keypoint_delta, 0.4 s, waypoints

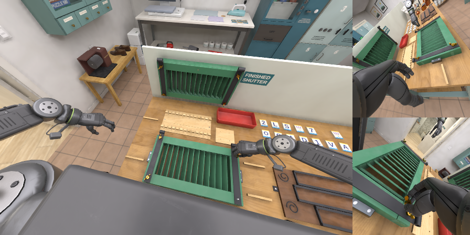R 310 591 184, 0 100 1, -96 0 28, 8, tips 12 28 104, 19 49 105, 5 48 106, -9 35 47, -18 35 43. L -329 477 260, 0 100 0, -95 0 -31, 53, tips 13 -6 104, 20 -72 105, 6 -72 105, -8 -34 55, -18 -33 50. Base. Camera 688, 0 82 57, 100 0 0

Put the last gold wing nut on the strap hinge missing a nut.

R481500399492500512506501487t501507498i499495498m500495498r500500500l500500500 L500500500496500498504500501t500500500i500500500m500500500r500500500l500500499 B500500500
